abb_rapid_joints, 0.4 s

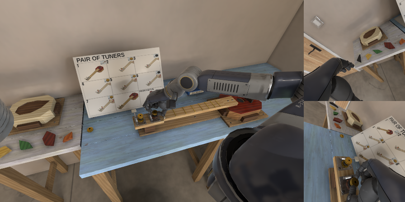R joints 80 99 -100 109 101 -42 -10, 451 -278 901, 0 0 -100, 83 56 0, 9, tips 18 30 106, 18 64 108, 7 45 63, -10 42 56, -22 41 51. L joints -17 111 71 105 -77 -102 -86, 424 388 1068, 0 0 -100, -100 0 0, 96, tips 15 12 123, 21 -106 124, 4 -106 125, -13 -107 122, -28 -104 102. Torso joints 504. Base. Camera 103 -45 1370, 62 -39 -68, -53 -85 0
T_ROB_R: MoveAbsJ [80.1,98.5,-99.6,108.7,100.7,-41.6,-9.7], vmax, fine, tool0;
T_ROB_R: g_MoveTo 9.0;
T_ROB_R: Set_thumb [18.4,30.1,106.0];
T_ROB_R: Set_index [17.6,63.5,108.1];
T_ROB_R: Set_middle [6.5,44.5,63.0];
T_ROB_R: Set_ring [-10.3,41.9,56.5];
T_ROB_R: Set_little [-21.7,41.3,50.9];
T_ROB_L: MoveAbsJ [-16.7,110.5,71.4,104.5,-77.2,-101.5,-85.9], vmax, fine, tool0;
T_ROB_L: g_MoveTo 96.0;
T_ROB_L: Set_thumb [15.1,12.0,123.1];
T_ROB_L: Set_index [21.1,-105.7,124.2];
T_ROB_L: Set_middle [4.0,-106.2,125.3];
T_ROB_L: Set_ring [-12.5,-106.9,121.6];
T_ROB_L: Set_little [-28.1,-104.4,102.2];
Set_torso [503.8];
Set_base [0.0,0.0,0.0];

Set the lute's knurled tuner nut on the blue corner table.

T_ROB_R: MoveAbsJ [72.2,88.6,-91.0,90.7,120.2,-68.4,-61.1], vmax, fine, tool0;
T_ROB_R: g_MoveTo 0.0;
T_ROB_R: Set_thumb [17.5,34.6,103.5];
T_ROB_R: Set_index [18.5,56.6,104.8];
T_ROB_R: Set_middle [6.6,45.0,62.7];
T_ROB_R: Set_ring [-9.9,41.5,57.0];
T_ROB_R: Set_little [-21.1,40.8,51.1];
T_ROB_L: MoveAbsJ [-16.7,110.8,71.0,104.1,-77.6,-101.7,-85.6], vmax, fine, tool0;
Set_torso [500.0];
Set_base [0.1,-0.1,0.0];
